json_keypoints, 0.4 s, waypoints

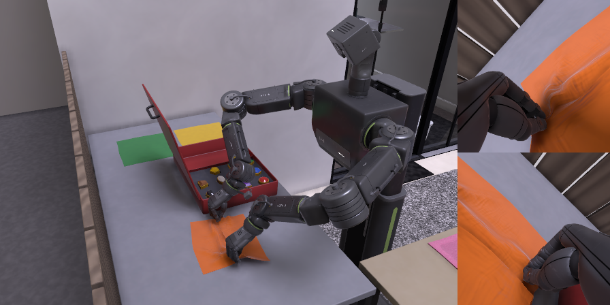R 516 -92 29, 1 0 -100, 100 -8 1, 0, tips 11 37 104, 15 42 105, 4 36 105, -11 38 102, -23 39 92. L 527 99 28, 1 1 -100, -100 7 -1, 0, tips 14 -35 104, 17 -43 106, 4 -40 106, -11 -39 102, -23 -40 92. Base. Camera 876 946 951, -31 -80 -51, -93 37 -2
{"right": {"points": [514.1, -92.9, 148.6, 505.6, -91.6, 28.5, 525.5, -93.1, 28.7], "thumb": [11.3, 37.0, 104.2], "index": [14.8, 42.3, 105.2], "middle": [3.9, 36.3, 104.6], "ring": [-10.8, 38.2, 102.4], "little": [-22.7, 39.3, 91.8]}, "left": {"points": [526.0, 98.0, 148.4, 517.3, 99.4, 28.3, 537.2, 97.9, 28.5], "thumb": [13.6, -34.5, 104.2], "index": [17.2, -43.4, 105.6], "middle": [3.8, -40.4, 105.7], "ring": [-10.9, -38.5, 101.8], "little": [-22.8, -39.8, 91.8]}, "base": [0.0, 0.0, 0.000]}

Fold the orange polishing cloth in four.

{"right": {"points": [514.4, -93.5, 160.0, 505.8, -92.4, 39.9, 525.7, -93.9, 40.2], "thumb": [12.4, 38.0, 104.2], "index": [17.8, 41.3, 105.2], "middle": [3.9, 41.3, 105.6], "ring": [-10.8, 42.2, 102.4], "little": [-22.7, 42.8, 91.8]}, "left": {"points": [525.8, 98.6, 160.7, 516.9, 99.9, 40.6, 536.9, 98.4, 40.8], "thumb": [15.6, -56.3, 94.0], "index": [16.2, -30.0, 99.6], "middle": [4.2, -33.0, 101.6], "ring": [-10.9, -38.4, 101.7], "little": [-22.7, -39.8, 91.8]}, "base": [0.1, 0.2, 0.000]}
